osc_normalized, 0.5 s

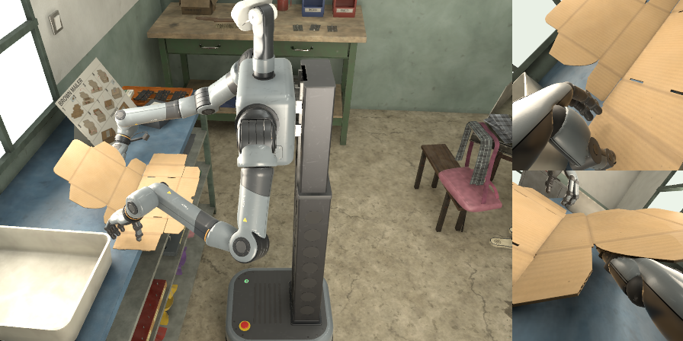R 640 -181 821, 4 32 -95, 36 88 31, 27, tips 59 103 74, 33 140 100, 6 153 101, -22 144 97. L 501 193 877, 0 -1 -100, -90 44 -1, 59, tips 17 -9 123, 27 -84 125, 6 -85 124, -16 -85 121. Base. Camera 38 1290 1981, 3 -79 -61, -100 -2 -2

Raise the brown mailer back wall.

[0.000, 0.000, 0.000, 0.000, 0.000, 0.000, 0.44, 0.000, 0.000, 0.000, 0.000, 0.000, 0.000, 0.000, 0.000, 0.000, 0.000, 0.000, 0.000, 0.011, 0.027, -0.157, 0.000, 0.000, 0.000, -0.23, 0.000, 0.000, 0.000, 0.000, 0.000, 0.000, 0.000, 0.000, 0.000, 0.000, 0.000, 0.000, 0.000, 0.000, 0.000]
